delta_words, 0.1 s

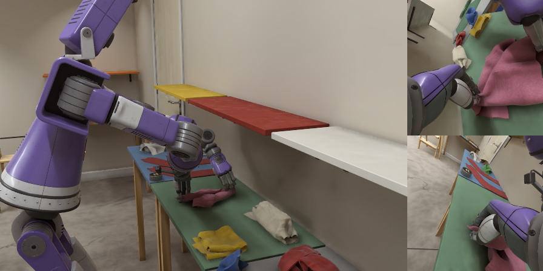R -104 590 1493, 0 100 2, 5 -2 100, 1, tips 16 40 123, 21 55 125, 4 56 124, -12 52 122. L 84 565 1548, 32 94 11, -32 0 95, 0, tips 15 -41 122, 21 -55 125, 4 -55 124, -13 -51 121. Base. Camera 605, 0 22 98, 100 2 0

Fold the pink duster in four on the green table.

R up 1 close 1t500505499i500496499m500499499r500499500 L open 1t501494498i500505498m500501500r500499500 B500500500
